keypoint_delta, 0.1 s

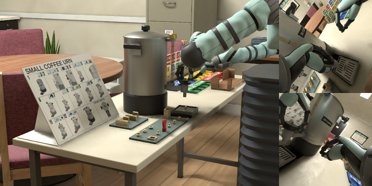R 244 417 1965, -52 84 -14, -84 -47 26, 0, tips 12 40 103, 21 40 101, 2 41 103. L 197 399 1835, 1 100 -1, 63 -1 -78, 30, tips 13 -20 104, 20 -62 105, 6 -62 105. Base. Camera 548, 0 24 97, 100 0 0

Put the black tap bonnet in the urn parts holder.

R500500500t499496501i500500500m499501501 L500499501498501525498500475t501486496i499509498m500508498 B500500500
